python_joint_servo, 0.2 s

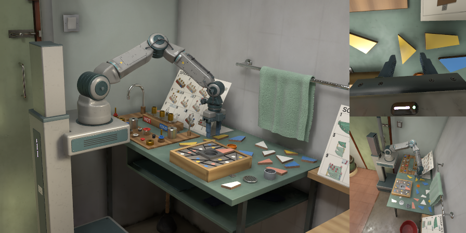R joints -7 63 -51 91 56 55 25, 568 -245 47, -1 -1 -100, 100 3 -1, 54. Torso joints 506. Base. Camera -771 -1617 717, 60 75 -29, 79 -62 3
arm.servo_j([-0.120, 1.092, -0.895, 1.592, 0.985, 0.967, 0.429])
arm.gripper.move(0.054)
torso.move(0.506)
base.move(0.000, 0.000, 0.000)

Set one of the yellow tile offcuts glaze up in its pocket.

arm.servo_j([-0.119, 1.104, -0.882, 1.587, 0.994, 0.956, 0.432])
